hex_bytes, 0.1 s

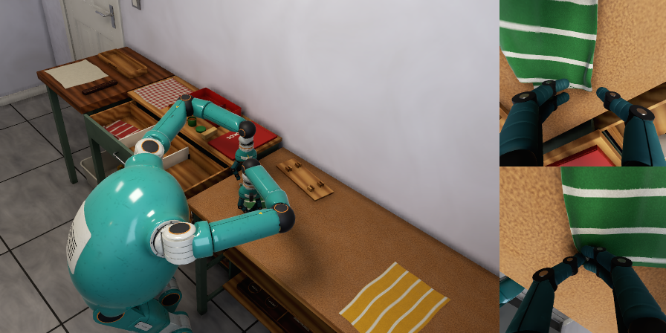R 59 1257 1326, 1 100 4, 99 -1 10, 0, tips 0 -5 145, 12 6 147, -12 8 145. L 40 1210 1495, 1 100 -4, -99 1 -13, 40, tips 0 29 145, 12 -28 147, -12 -28 146. Base. Camera 2082, 3 61 79, 100 -5 0

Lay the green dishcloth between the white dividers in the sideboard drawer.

800800800800800800FFF8008008008008008008008008008007FF81F800800800AD4800800800800800800800800800800800800
